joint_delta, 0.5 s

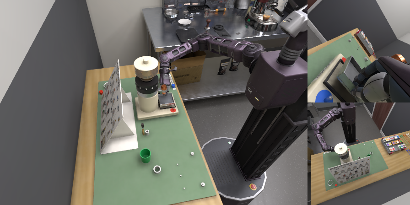R joints 68 66 -84 80 144 -60 -104, 489 -255 879, 22 30 -93, 0 95 31, 0, tips 12 37 104, 19 46 105, 5 47 105, -8 36 47, -19 35 43. Torso joints 632. Base. Camera 684 538 1665, -11 -68 -73, -98 18 -2

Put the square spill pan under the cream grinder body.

R487495506484510488475500t508535477i497481490m499479487r500499500l500500500 B500500500
